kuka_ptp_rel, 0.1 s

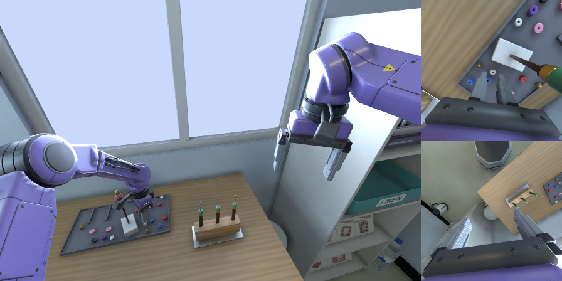R joints 140 24 69 80 90 125 -172, 478 -100 449, 0 0 -100, 0 100 0, 94. L joints 127 25 0 86 -13 -52 -18, 518 400 65, -8 4 -100, 53 85 -1, 24. Torso joints 719. Base. Camera 138 23 699, 83 21 -51, 24 -97 0

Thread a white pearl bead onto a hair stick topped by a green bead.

R: PTP_REL {A1 0.00, A2 -0.06, A3 0.01, A4 -0.02, A5 0.01, A6 0.01, A7 0.02}
L: PTP_REL {A1 -0.11, A2 -0.02, A3 0.07, A4 -0.08, A5 0.01, A6 0.02, A7 0.02}
